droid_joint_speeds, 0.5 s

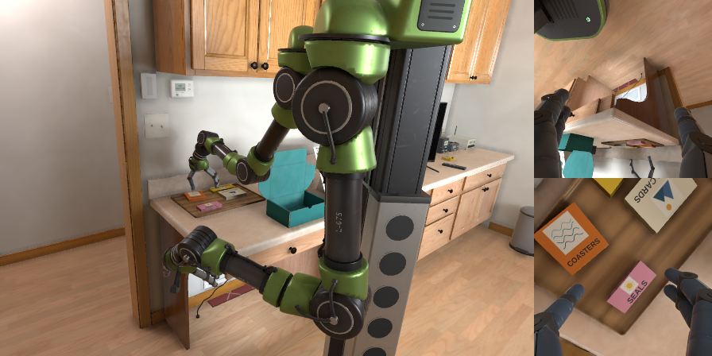R joints 55 29 75 16 -78 130, 427 -714 861, -21 -13 -97, -97 14 19, 101, tips 0 -58 146, 12 59 147, -12 59 147. L joints -29 -14 114 16 -50 -153, 380 -59 820, -10 -57 -82, 98 -18 0, 126, tips 0 75 145, 12 -74 147, -12 -74 147. Torso joints 615. Base. Camera 223 775 1413, -6 -95 -32, -100 4 5

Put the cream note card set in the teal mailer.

[0.45, 0.18, -0.22, -0.09, 0.34, 0.73, 0.20, 0.000, -0.025, -0.002, 0.000, 0.013, -0.003, 0.000, 0.013, -0.003, 0.00, 0.00, 0.00, 0.00, 0.00, 0.00, 0.00, 0.000, 0.000, 0.000, 0.000, 0.000, 0.000, 0.000, 0.000, 0.000, 0.000, 0.000, 0.000, 0.000]
